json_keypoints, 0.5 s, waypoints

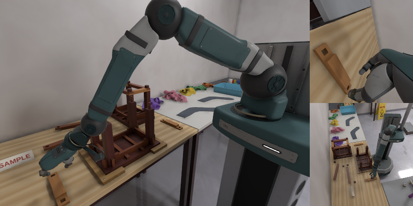R 660 -284 876, 12 -54 -83, 98 21 1, 27, tips 15 18 125, 15 75 125, 6 43 74. Base. Camera 558 243 1267, -45 -83 -33, -88 47 0
{"arm": {"points": [645.8, -219.6, 976.2, 637.5, -289.1, 876.0, 683.1, -279.5, 876.4], "thumb": [14.8, 17.9, 124.7], "index": [15.1, 75.4, 125.5], "middle": [6.3, 43.5, 74.0]}, "base": [0.0, 0.0, 0.000]}

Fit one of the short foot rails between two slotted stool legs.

{"arm": {"points": [653.3, -204.9, 939.0, 649.4, -279.0, 841.8, 694.6, -266.6, 841.9], "thumb": [14.9, 17.3, 124.7], "middle": [6.3, 43.2, 74.2]}}
